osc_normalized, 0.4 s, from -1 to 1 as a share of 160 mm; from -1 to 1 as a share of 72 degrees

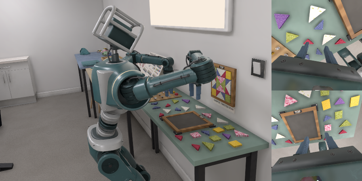R 411 -118 194, -1 0 -100, 4 -100 0, 54. L 409 223 111, 0 0 -100, -78 -62 0, 52. Base. Camera -208 -1240 628, 25 92 -29, 96 -28 -8

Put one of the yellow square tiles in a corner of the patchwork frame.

[0.308, -0.242, -0.478, 0.001, 0.000, 0.025, 0.03, -0.163, -0.215, -0.330, 0.001, 0.006, -0.445, 0.06, 0.000, 0.000, 0.000]
